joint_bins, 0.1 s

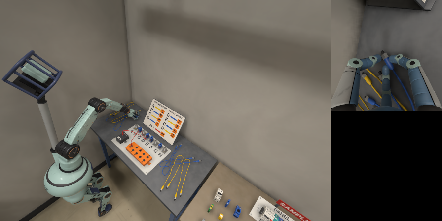R joints -21 44 83 -69 20 -93, 681 193 11, 64 -6 -77, -76 9 -64, 20, tips 0 -23 147, 15 6 146, -15 6 146. Torso joints 262. Base. Camera -3 -928 1191, 55 54 -64, 74 -67 7

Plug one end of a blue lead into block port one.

128 128 128 128 128 128 5 128 128 128 129 129 129 127 129 129 128 128 128 128
